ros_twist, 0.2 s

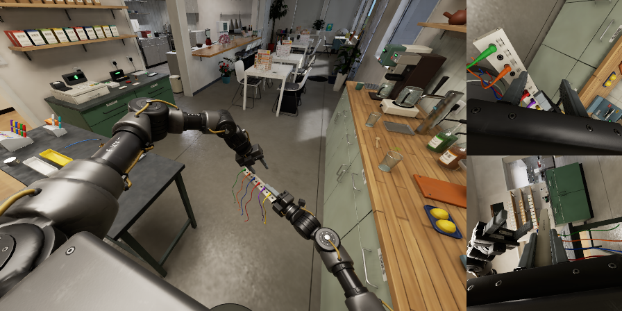R 600 80 130, 50 87 0, 1 -1 -100, 19. L 650 136 189, 22 -50 -84, 31 -77 55, 55. Head 24 41. Camera 128 34 726, 69 31 -66, 41 -91 0

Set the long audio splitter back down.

right_twist: {linear: {x: 0.015, y: 0.030, z: -0.023}, angular: {x: -0.02, y: -0.03, z: -0.43}}
right_gripper: {position: 0.000}
left_twist: {linear: {x: 0.011, y: 0.016, z: -0.021}, angular: {x: 0.80, y: -0.16, z: 0.33}}
left_gripper: {position: 0.055}
head: {pan: 0.00, tilt: 0.00}
